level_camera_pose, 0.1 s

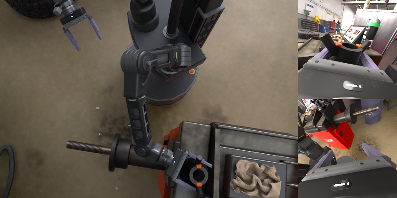R -272 941 463, 43 59 -68, -90 29 -32, 110. L 221 891 -135, 89 1 -46, -46 -1 -89, 98. Camera 1831, 1 98 20, 100 -1 0
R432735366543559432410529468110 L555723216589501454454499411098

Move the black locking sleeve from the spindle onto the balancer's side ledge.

L555723216589501454454499411110
